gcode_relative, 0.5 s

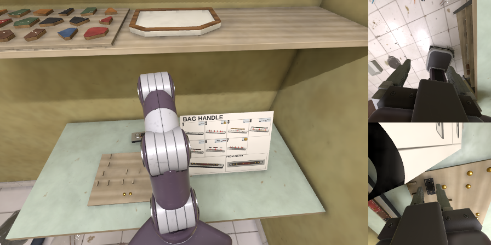R 263 -447 44, 0 0 -100, -50 86 0, 33. L 381 218 182, 0 0 -100, 0 -100 0, 94. Base. Head -64 47. Camera -23 -73 788, 30 -62 -73, -90 -44 0

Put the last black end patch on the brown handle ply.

T1 G91 G1 X-0.3 Y0.4 Z-13.6
